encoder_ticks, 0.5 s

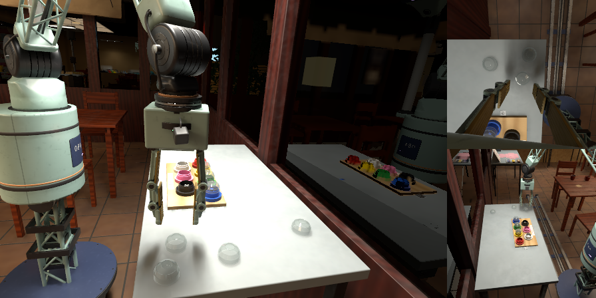R joints 51 46 105 2 30 46, 513 -588 71, 0 2 -100, -99 14 0, 68. Torso joints 220. Base. Camera 482 -1079 385, 24 92 -31, 97 -23 7
2628,2568,3244,2068,2388,2569,68,220,0,0,2048

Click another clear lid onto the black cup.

2635,2590,3235,2052,2369,2577,68,220,0,0,2048
